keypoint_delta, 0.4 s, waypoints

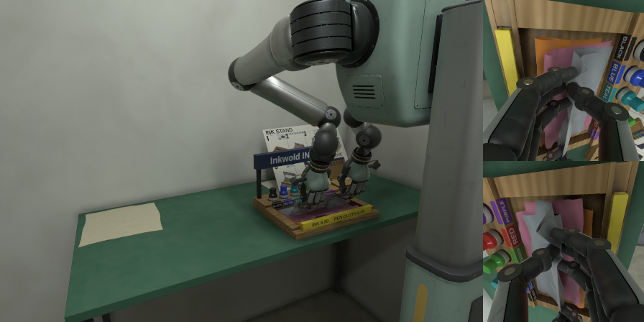R 359 411 1015, -14 94 30, 40 33 -85, 0, tips 0 -13 143, 23 -7 143, 0 4 147, -23 -6 144. L 205 412 947, -14 94 31, -39 -34 86, 0, tips 0 12 143, 23 7 143, 0 -4 148, -23 6 144. Base. Camera 490, -1 26 97, 100 3 0

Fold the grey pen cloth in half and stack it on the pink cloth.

R496494508501501498502501498t500510496i500501500m500489495r500499499 L498496505498499504502502497t500492497i500499500m500510495r500502499 B500500500
